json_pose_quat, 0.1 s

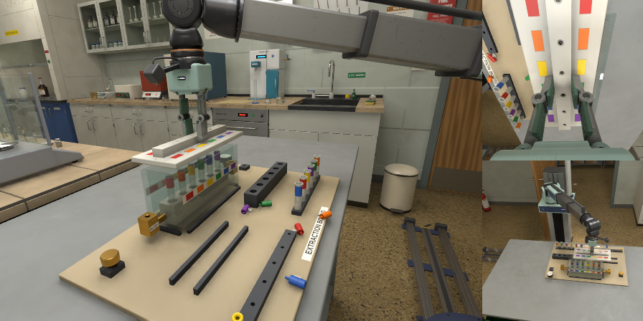R 788 459 1075, 0 0 -100, 100 2 0, 23. Base. Camera 457 888 1193, 44 -84 -32, -89 -45 -3
{"arm": {"position": [0.788, 0.459, 1.075], "rotation": [0.001, -0.701, -0.713, 0.001], "gripper": 0.023}, "base": [0.000, 0.000, 0.000]}

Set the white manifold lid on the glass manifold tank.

{"arm": {"position": [0.821, 0.422, 1.068], "rotation": [0.000, -0.701, -0.713, 0.000], "gripper": 0.000}}
